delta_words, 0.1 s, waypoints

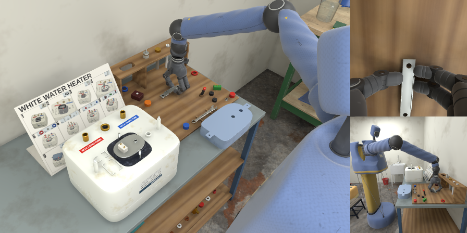R 70 1097 1322, 0 100 0, 72 0 -69, 16, tips 0 -21 158, 15 17 159, -15 18 160. Base. Camera 1113, 5 70 71, 100 -7 0

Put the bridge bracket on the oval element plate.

R up 13 close 14t500511494i500491496m500489495 B500500500
